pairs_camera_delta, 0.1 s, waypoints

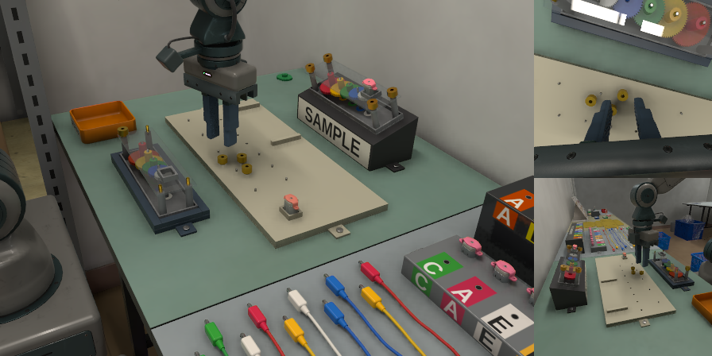R -72 -70 847, -2 85 53, -75 -36 55, 28. Camera 1275, 1 -85 -53

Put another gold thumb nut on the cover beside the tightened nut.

position x=+1 y=+1 z=+2 rotation rx=-0.1 ry=-3.7 rz=-2.2
